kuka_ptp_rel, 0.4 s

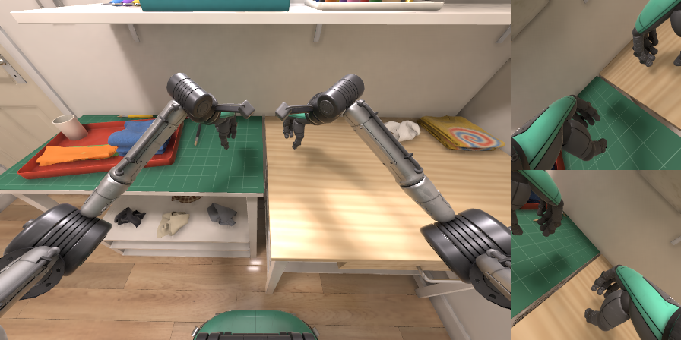R joints 58 31 -38 106 35 -84 27, 597 -112 136, 10 0 -99, 96 27 10, 34, tips 15 22 124, 21 71 125, 4 72 126, -13 72 121, -28 74 109. L joints 59 25 -39 104 30 -88 31, 597 82 136, 9 0 -100, -97 22 -8, 34, tips 15 -22 125, 21 -71 126, 4 -71 125, -13 -72 122, -27 -73 109. Torso joints 191. Base. Head 0 36. Camera 170 0 457, 68 0 -73, 0 -100 0

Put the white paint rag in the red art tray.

R: PTP_REL {A1 0.17, A2 -0.24, A3 -0.19, A4 -0.23, A5 -0.15, A6 -0.06, A7 0.02}
R: GRIP(34.3)
L: PTP_REL {A1 -0.10, A2 0.14, A3 0.14, A4 -0.08, A5 0.15, A6 0.18, A7 -0.13}
L: GRIP(34.2)
SET_base({forward -1.2, left -106.6, turn_left 0.01})
